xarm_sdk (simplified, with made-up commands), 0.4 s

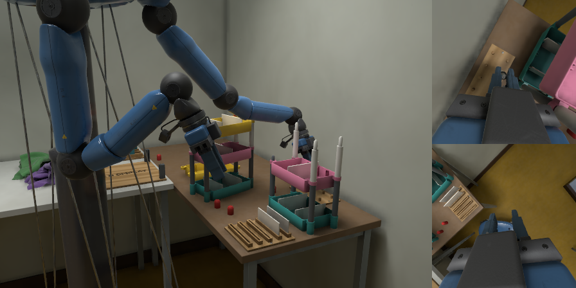R 420 -124 324, 42 12 -90, 26 -97 0, 34. L 559 556 133, 46 -21 -86, -42 -91 0, 15. Base. Camera 746 -944 636, -36 89 -27, 93 37 -1
right.set_servo_cartesian([420.3, -124.2, 323.6, -179.9, -25.9, 15.0])
right.set_gripper_position(308)
left.set_servo_cartesian([558.7, 555.5, 132.8, -179.9, -30.1, -24.7])
left.set_gripper_position(131)
base.move(0.0, 0.0, 0.0)

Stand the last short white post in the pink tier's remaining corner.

right.set_servo_cartesian([420.2, -124.2, 323.6, -179.9, -25.9, 15.0])
left.set_servo_cartesian([558.9, 555.7, 136.4, -179.8, -30.1, -24.8])
left.set_gripper_position(3)
base.move(0.1, 0.1, 0.0)
